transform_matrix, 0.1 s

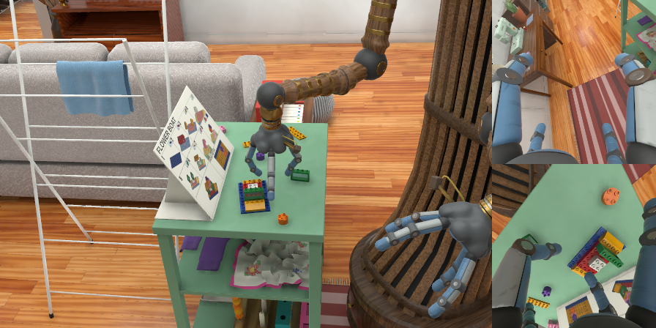R 555 -189 853, -1 -5 -100, 86 -51 1, 72, tips 0 -46 179, 145 0 158, 0 45 179, -146 0 158. L 588 491 1043, 71 -27 -65, -29 -95 8, 195, tips 0 110 179, 110 0 179, 0 -110 179, -110 0 179. Base. Camera 1195 1073 1869, -33 -75 -57, -90 44 -7
right matrix: 0.513 0.858 -0.014 0.555 0.857 -0.513 -0.048 -0.189 -0.048 0.012 -0.999 0.853; gripper: 0.072; thumb: 0.000 -0.046 0.179; index: 0.145 0.000 0.158; middle: 0.000 0.045 0.179; ring: -0.146 0.000 0.158
left matrix: 0.642 -0.288 0.711 0.588 -0.133 -0.954 -0.267 0.491 0.755 0.076 -0.651 1.043; gripper: 0.195; thumb: 0.000 0.110 0.179; index: 0.110 0.000 0.179; middle: 0.000 -0.110 0.179; ring: -0.110 0.000 0.179
base: 0.000 0.000 0.000

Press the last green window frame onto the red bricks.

right matrix: 0.586 0.810 -0.009 0.508 0.810 -0.586 -0.028 -0.200 -0.028 0.009 -1.000 0.853; gripper: 0.073; thumb: 0.000 -0.045 0.179; middle: 0.000 0.046 0.179
left matrix: 0.643 -0.288 0.710 0.589 -0.133 -0.955 -0.267 0.491 0.754 0.077 -0.652 1.042
